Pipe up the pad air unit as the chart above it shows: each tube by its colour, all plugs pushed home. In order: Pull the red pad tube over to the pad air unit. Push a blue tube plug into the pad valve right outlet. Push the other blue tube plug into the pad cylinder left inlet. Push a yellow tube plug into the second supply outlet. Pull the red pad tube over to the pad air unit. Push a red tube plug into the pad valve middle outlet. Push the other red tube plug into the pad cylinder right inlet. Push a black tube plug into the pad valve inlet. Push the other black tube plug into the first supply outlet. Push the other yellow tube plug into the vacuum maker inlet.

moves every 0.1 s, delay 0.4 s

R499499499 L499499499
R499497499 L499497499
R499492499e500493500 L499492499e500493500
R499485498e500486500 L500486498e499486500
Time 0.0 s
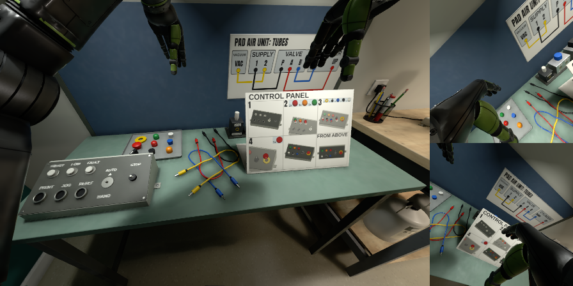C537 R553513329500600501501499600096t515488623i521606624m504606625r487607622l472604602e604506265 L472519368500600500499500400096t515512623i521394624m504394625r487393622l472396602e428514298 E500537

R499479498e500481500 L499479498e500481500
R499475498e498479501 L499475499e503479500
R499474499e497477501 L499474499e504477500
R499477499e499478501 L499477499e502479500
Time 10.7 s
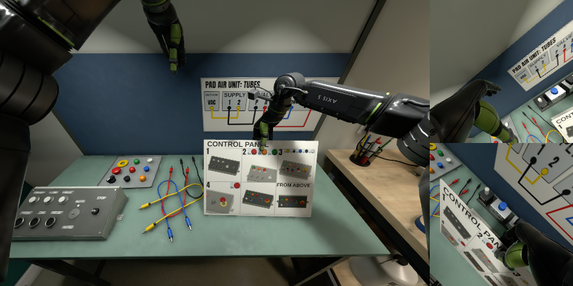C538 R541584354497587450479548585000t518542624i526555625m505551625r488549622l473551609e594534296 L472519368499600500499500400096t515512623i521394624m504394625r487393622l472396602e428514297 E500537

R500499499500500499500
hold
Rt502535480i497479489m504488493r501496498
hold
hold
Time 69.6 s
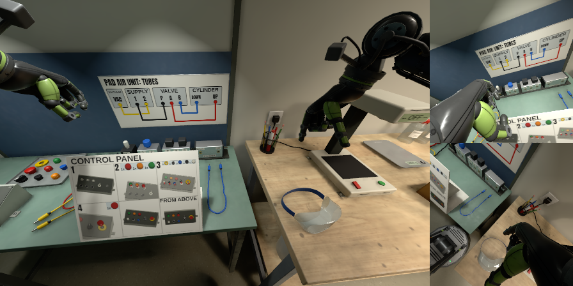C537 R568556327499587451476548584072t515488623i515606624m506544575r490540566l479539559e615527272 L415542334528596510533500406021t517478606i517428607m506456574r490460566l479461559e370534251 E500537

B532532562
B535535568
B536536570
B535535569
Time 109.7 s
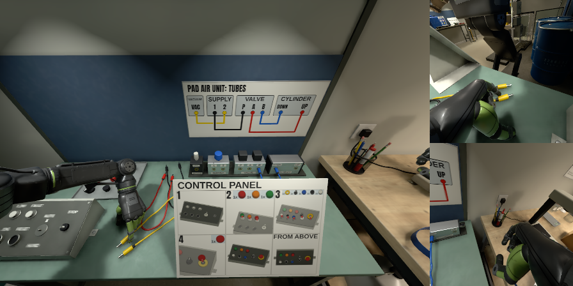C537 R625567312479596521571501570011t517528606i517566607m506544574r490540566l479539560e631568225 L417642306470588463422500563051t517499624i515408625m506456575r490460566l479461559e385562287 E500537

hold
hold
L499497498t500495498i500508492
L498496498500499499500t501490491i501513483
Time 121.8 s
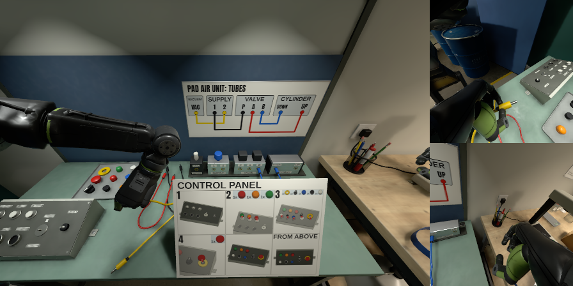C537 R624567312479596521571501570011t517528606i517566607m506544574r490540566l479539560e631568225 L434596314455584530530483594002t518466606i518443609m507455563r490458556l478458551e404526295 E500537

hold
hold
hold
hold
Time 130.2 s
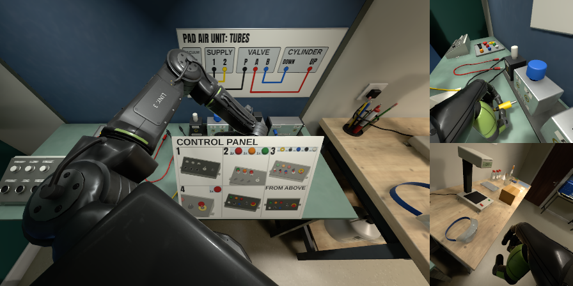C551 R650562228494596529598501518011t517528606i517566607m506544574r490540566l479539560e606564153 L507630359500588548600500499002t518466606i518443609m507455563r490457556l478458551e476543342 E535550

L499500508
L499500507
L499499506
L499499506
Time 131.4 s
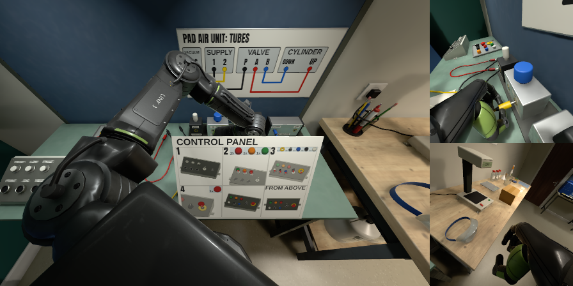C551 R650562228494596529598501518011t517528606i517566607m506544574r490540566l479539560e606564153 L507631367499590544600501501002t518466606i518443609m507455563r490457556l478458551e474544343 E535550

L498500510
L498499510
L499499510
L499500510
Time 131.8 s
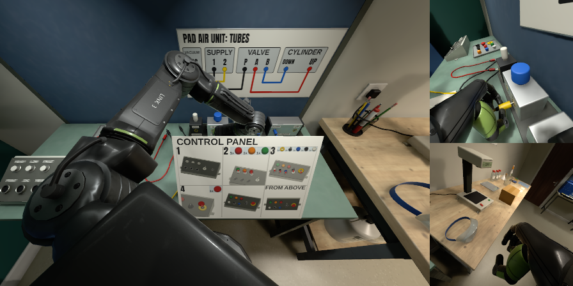C551 R650562228494596529598501518011t517528606i517566607m506544574r490540566l479539560e606564153 L508630368499591541600501502002t518466606i518443609m507455563r490457556l478458551e474545343 E535550

hold
hold
hold
L499500502
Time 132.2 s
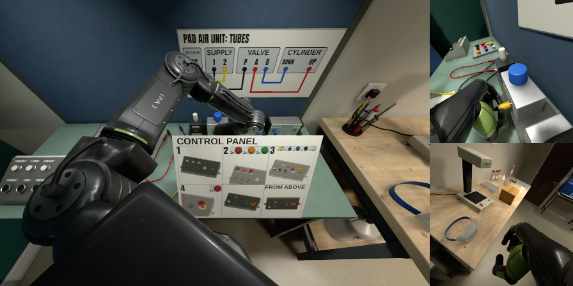C551 R649562228494595529598501518011t517528606i517566607m506544574r490540566l479539560e606564154 L507630371499591541600501502001t516465606i518443609m507455563r490457556l478458551e474545344 E535550

L499500498
L499500498
hold
hold
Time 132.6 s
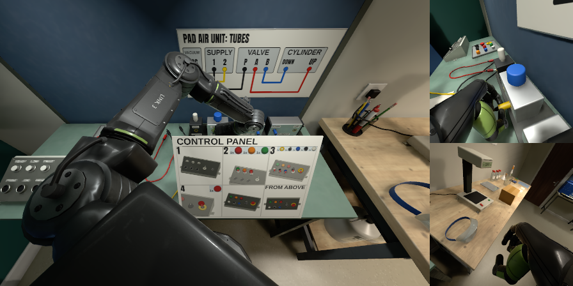C551 R649562228494596529598501518011t517528606i517566607m506544574r490540566l479539560e606564154 L507630371499591541600501502001t517465606i518443608m507455563r490457556l478458551e474545344 E535550

hold
hold
hold
Lt502489494i503512493
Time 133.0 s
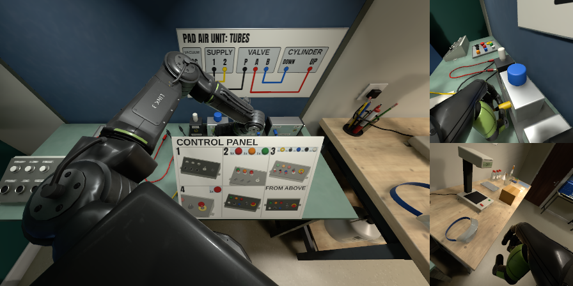C551 R650562228494596529598501518011t517528606i517566607m506544574r490540566l479539560e606564153 L507630370499591542600501502001t518466606i518443608m507455563r490457556l478458551e474545343 E535550

Lt499500500i500501500
Lt500502500i500498500
Lt500505501i500496500
L499500499t500508499i499491499m500501503r500501502l500501501
Lt499508500i499491499m500501506r501503503l501502505
Lt499502499i499495499m500500507r500501505l500501504
Lt500498500m500500506r500501503l501502504
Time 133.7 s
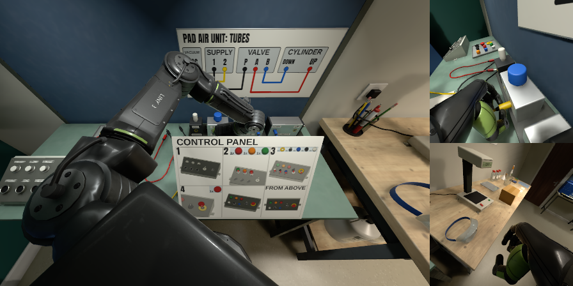C551 R650562228494596529598501518011t517528606i517566607m506544574r490540566l479539560e606564153 L508630370499591542600500502004t518467607i518441609m507455563r490457556l478458551e474545343 E535550

L498494500i500501500m500500505r500499505l501501504e501493499
L498485500i500501500m500500504r500501505l501501504
L499471499500498498500r500501505
L497457498501495496500r500500502
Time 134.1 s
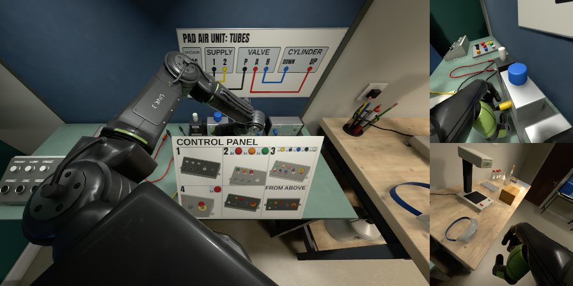C551 R650562228494596529598501518011t517528606i517566607m506544574r490540566l479539560e606564153 L508630369499591541600500502015t517474606i517433608m507456569r490459560l478460555e474545343 E535550

L496446497502493495500r500500501l500500501
L495442496501491493500e480468495
L495440495502489492500
L495440495502488492500
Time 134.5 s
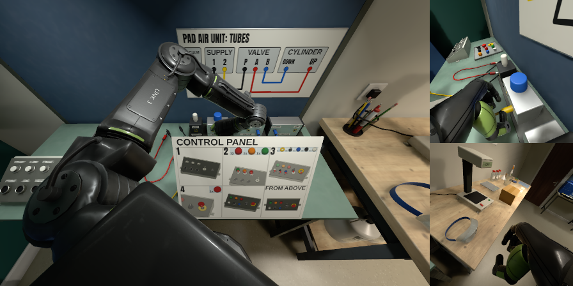C551 R650562228494596529598501518011t517528606i517566607m506544574r490540566l479539560e606564153 L507621369500591542600498504012t518472606i517434608m507456574r490460565l479461559e472540342 E535550

L494440495502488492500
L494440496503488492500e483473489
L495441496504488492500e487473487
L495440495504488492500e490471484
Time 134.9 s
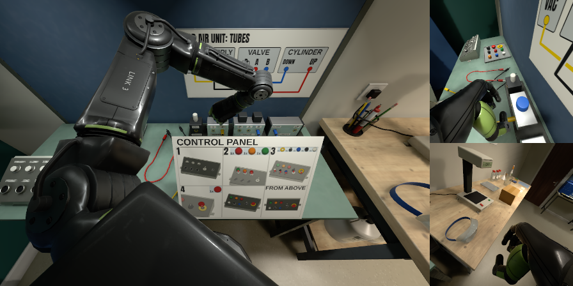C551 R650562228494596529598501518011t517528606i517566607m506544574r490540566l479539560e606564153 L506596367503589545598487518012t518472606i517434608m507456574r490460566l479461560e463527341 E535550

L494440494504489493500e492469481
L495439495505489493500e495472482
L495441495505488493500e496475481
L494444494505488493500e499472476
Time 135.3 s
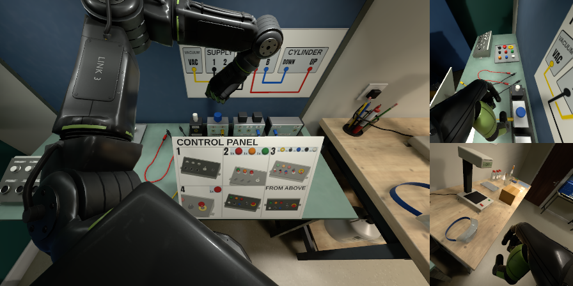C551 R650562228494596529598501518011t517528606i517566607m506544574r490540566l479539560e606564153 L505569366506586550590474534012t518472606i517434608m507456574r490460566l479461560e455515336 E535550

L491452491505489494500e496472475
L488466487505491494500e490479479
L484488483505491495500e482489486
L480513480505491495500
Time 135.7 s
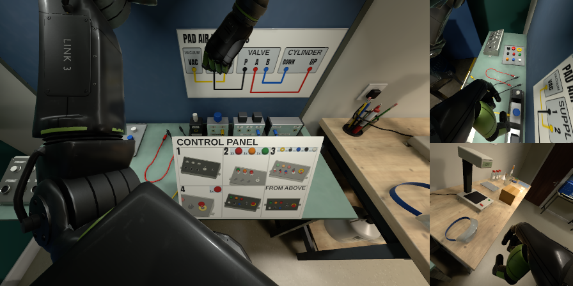C551 R650562228494596529598501518011t517528606i517566607m506544574r490540566l479539560e606564153 L503543364506582557579462547012t518472606i517434608m507456574r490460566l479461560e452503328 E535550

L480531480505491495500
L484542483505491495500
L489540488503493497500
L494531493501496498500
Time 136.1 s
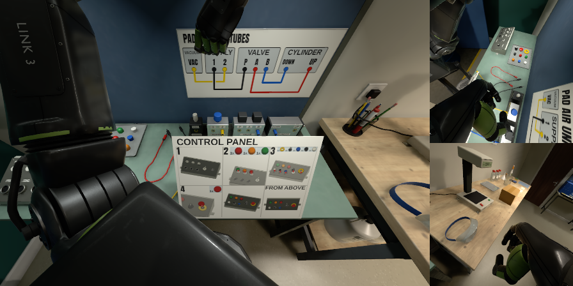C551 R650563228494596529598501518011t517528606i517566607m506544574r490540566l479539560e606564153 L498533358504577564568451554012t518472606i517434608m507456574r490460566l479461560e447494319 E535550

L497518496
R499499500 L498507498
hold
hold
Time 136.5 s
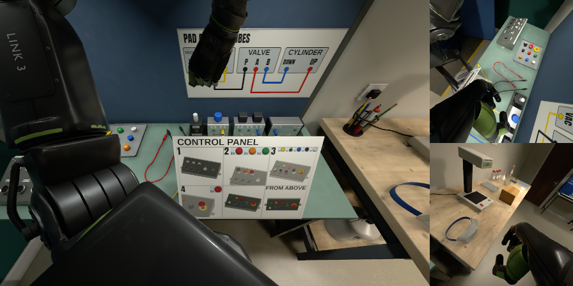C551 R650562228494596529598501518011t517528606i517566607m506544574r490540566l479539560e607564153 L492549351501572569559444558012t518472606i517434608m507456574r490460566l479461560e437498321 E535550

hold
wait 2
L498499501
hold
hold
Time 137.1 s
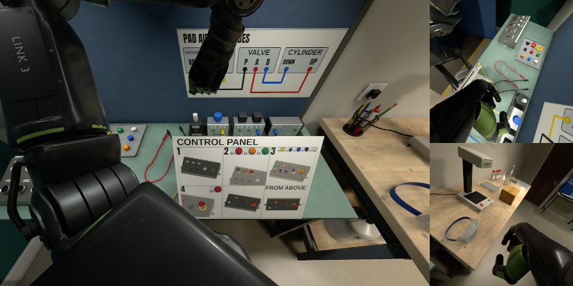C551 R650562228494596529598501518011t517528606i517566607m506544574r490540566l479539560e606564153 L492552351501573569558444559012t518472606i517434608m507456574r490460566l479461560e436500322 E535550

hold
B499501502
B497502507
B494504516
L497500500500500500500 B491506525
B488509533
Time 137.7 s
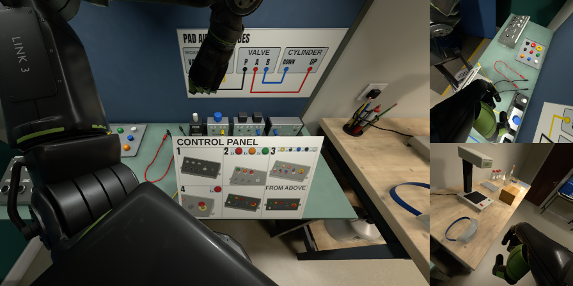C551 R650562228494596529598501518011t517528606i517566607m506544574r490540566l479539560e606564153 L491552351501573569558444559012t518472606i517434608m507456574r490460566l479461560e436500322 E535550

B485511540
B482512547
L498499499 B480514554
B478516560
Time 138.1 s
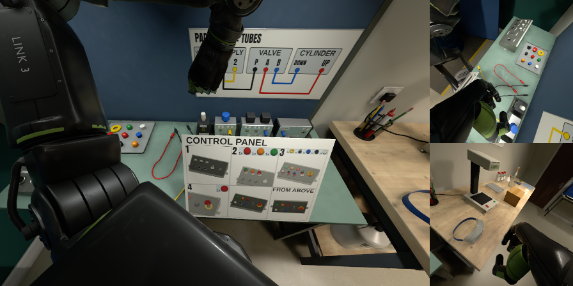C551 R649563228494596529598501518011t517528606i517566607m506544574r490540566l479539560e605564152 L491552351500573569558444559012t518472606i517434608m507456574r490460566l479461560e437500323 E535550

B475516565
B473517571
B472518574
B471519576
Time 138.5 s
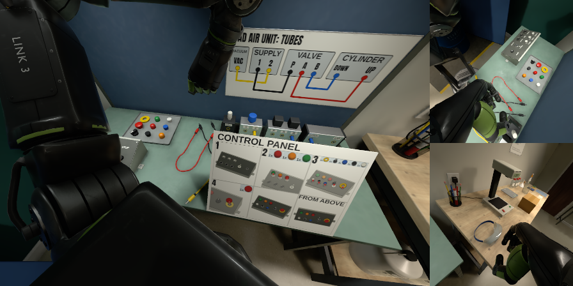C551 R649562228494596529598501518011t517528606i517566607m506544574r490540566l479539560e606564151 L491552351501573569558444559012t518472606i517434608m507456574r490460566l479461560e439500324 E535550

B470520578
B469520581
B469520582
B469520581
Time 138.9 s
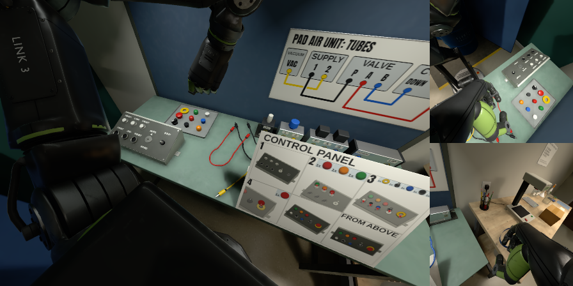C551 R650562228494596529598501518011t517528606i517566607m506544574r490540566l479539560e606564150 L491552351501573569558444559012t518472606i517434608m507456574r490460566l479461560e440500324 E535550

B469520580
B471519577
B472518574
B473518571
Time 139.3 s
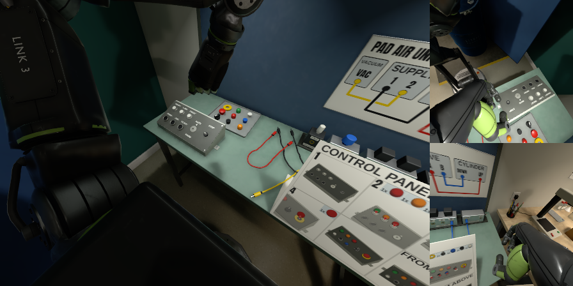C551 R650562228494596529598501518011t517528606i517566607m506544574r490540566l479539560e606564149 L491552351501573569558444559012t518472606i517434608m507456574r490460566l479461560e441500324 E535550

B475517565
B477515561
B480514554
B482512548
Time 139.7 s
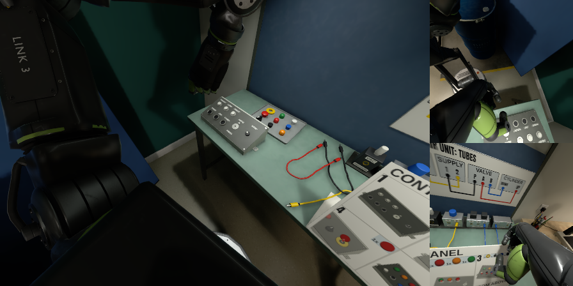C551 R650562228494596529598501518011t517528606i517566607m506544574r490540566l479539560e606564150 L491553351501573569558444559012t518472606i517434608m507456574r490460566l479461560e440500324 E535550

B485511541
L500499500 B488509533
B491507524
B493504517
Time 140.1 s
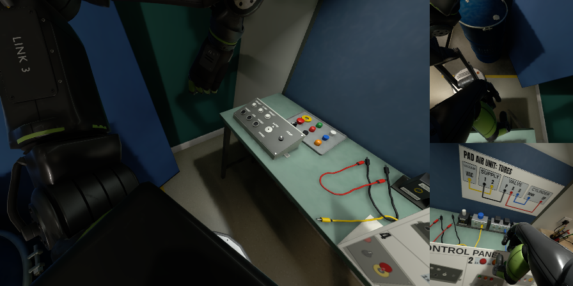C551 R650562228494596529598500518011t517528606i517566607m506544574r490540566l479539560e607564151 L492552351501573569558444559012t518472606i517434608m507456574r490460566l479461560e439500324 E535550

B497502509
hold
hold
hold
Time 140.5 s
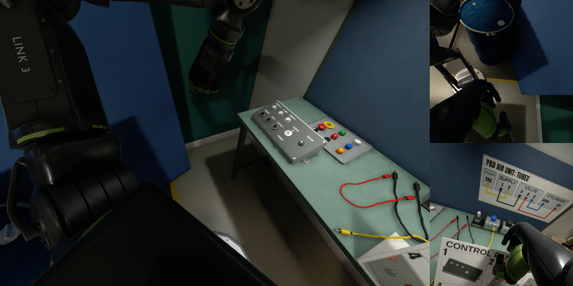C551 R650562228494596529598500518011t517528606i517566607m506544574r490540566l479539560e607564152 L491552351501573569558444559012t518472606i517434608m507456574r490460566l479461560e437500323 E535550

hold
hold
hold
E493498
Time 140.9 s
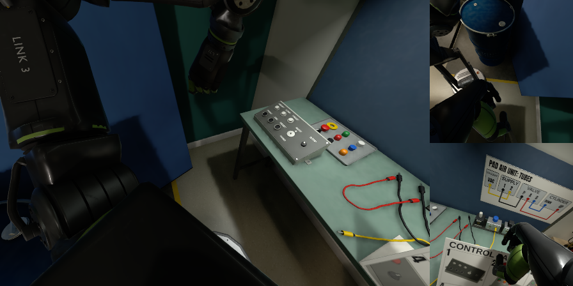C551 R650563228494596529598501518011t517528606i517566607m506544574r490540566l479539560e606564153 L491552351501573569558444559012t518472606i517434608m507456574r490460566l479461560e436500322 E535550

E474495
E446491
E415487
E387483
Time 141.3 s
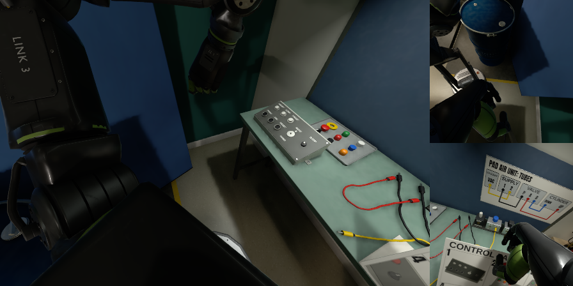C551 R650562228494596529598501518011t517528606i517566607m506544574r490540566l479539560e607564153 L491552351500573569558444559012t518472606i517434608m507456574r490460566l479461560e436500322 E535550

E364480
E348477
E340476
E341476
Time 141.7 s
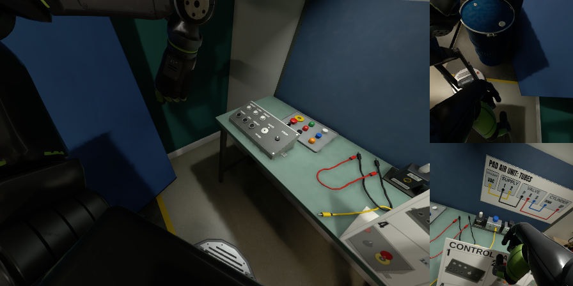C548 R646563265487596527591501542011t517528606i517566607m506544574r490540566l479539560e622564182 L462553345483573567542444571012t518472606i517434608m507456574r490460566l479461560e415501303 E521548

E350477
E367480
E392483
E422488
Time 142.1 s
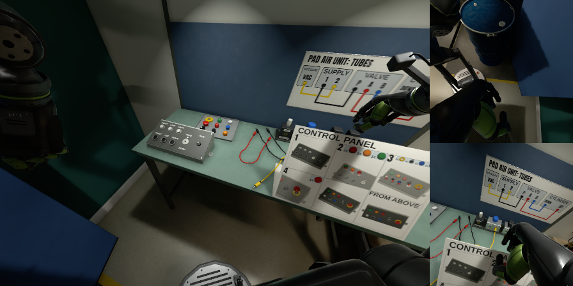C543 R593565347474596513546501589011t517528606i517566607m506544574r490540566l479539560e626567266 L399555297446573543489444582012t518472606i517434608m507456574r490460566l479461560e388503236 E483542

E454493
hold
hold
hold
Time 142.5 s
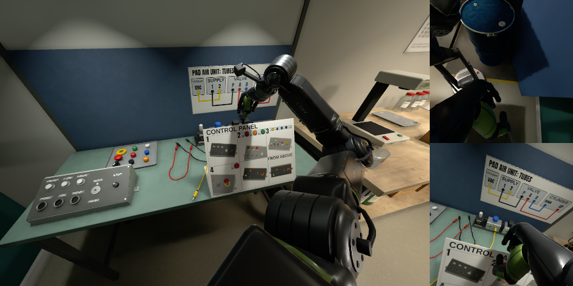C538 R515567378471596497492501600011t517528606i517566607m506544574r490540566l479539560e586568328 L378557232432573507447444563012t518472606i517434608m507456574r490460566l479461560e401505174 E450537

hold
hold
hold
R492500495t500498500i500502500
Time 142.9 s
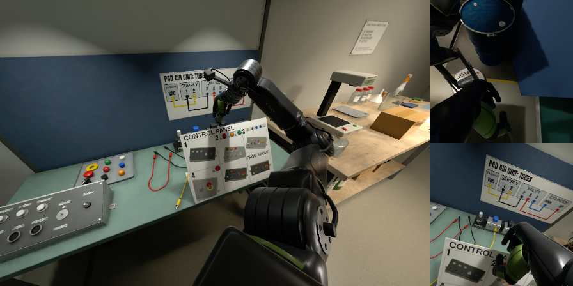C537 R498568379471596494480501598011t517528606i517566607m506544574r490540566l479539560e574569337 L378557219431573499440444557012t518472606i517434608m507456574r490460566l479461560e408505164 E444536

R482501492500500499500
R468503488501500498500
R456504484501500498500
R450506481
R447506480500500498500
R447506481501500498500
